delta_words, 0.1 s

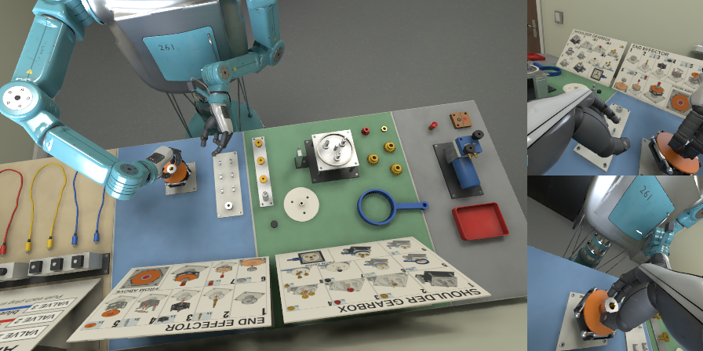R -323 815 313, 1 100 1, 39 -1 92, 29, tips 15 25 125, 24 69 125, 6 69 125. L -208 812 379, -54 57 -61, -75 0 66, 18, tips 15 -24 124, 15 -71 126, 6 -44 74. Base. Camera 1734, -5 94 33, 100 5 0

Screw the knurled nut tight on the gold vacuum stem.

R down 1 ccw 7 tipleft 1 close 7t500503500i500498500m500498500 L down 1 tipaway 0 open 1t500500500i500500500m500500500 B500500500
